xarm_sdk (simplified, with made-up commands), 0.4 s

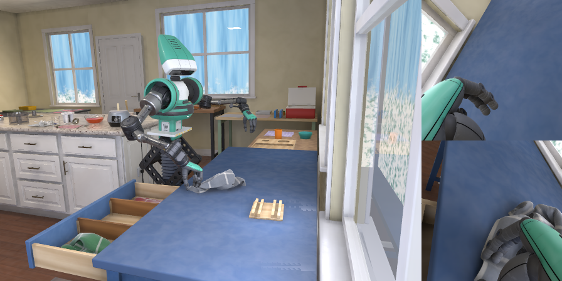R 330 -523 835, 0 1 -100, 49 87 1, 27, tips 15 22 125, 23 63 126, 6 65 125, -10 40 66, -22 39 59. L 419 309 955, 0 0 -100, -77 64 0, 48, tips 15 -15 124, 24 -78 125, 7 -78 126, -10 -40 66, -22 -39 60. Base. Camera 863 -1789 1329, -32 93 -20, 95 32 -3
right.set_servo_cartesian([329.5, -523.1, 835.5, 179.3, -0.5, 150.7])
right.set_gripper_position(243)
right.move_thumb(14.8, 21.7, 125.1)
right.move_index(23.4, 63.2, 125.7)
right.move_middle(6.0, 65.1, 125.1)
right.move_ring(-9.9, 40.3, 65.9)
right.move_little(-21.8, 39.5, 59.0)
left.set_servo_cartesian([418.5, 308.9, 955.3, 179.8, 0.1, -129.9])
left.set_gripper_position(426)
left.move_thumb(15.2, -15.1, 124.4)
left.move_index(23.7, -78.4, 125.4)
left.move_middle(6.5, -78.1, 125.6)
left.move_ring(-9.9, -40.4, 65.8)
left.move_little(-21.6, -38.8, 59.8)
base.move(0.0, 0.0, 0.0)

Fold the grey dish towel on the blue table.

right.set_servo_cartesian([329.2, -522.8, 832.7, 179.1, -0.6, 150.7])
right.set_gripper_position(107)
right.move_thumb(14.7, 30.6, 124.6)
right.move_index(23.5, 55.7, 125.0)
right.move_middle(6.0, 56.9, 125.1)
right.move_ring(-9.9, 40.2, 65.9)
right.move_little(-21.6, 39.5, 59.1)
left.set_servo_cartesian([419.1, 308.6, 955.1, 179.7, 0.1, -129.9])
left.move_thumb(15.1, -14.5, 124.5)
left.move_index(23.7, -78.5, 125.4)
left.move_middle(6.5, -78.5, 125.7)
left.move_ring(-9.9, -40.5, 65.6)
left.move_little(-21.4, -38.8, 59.8)
base.move(0.0, 0.1, 0.0)
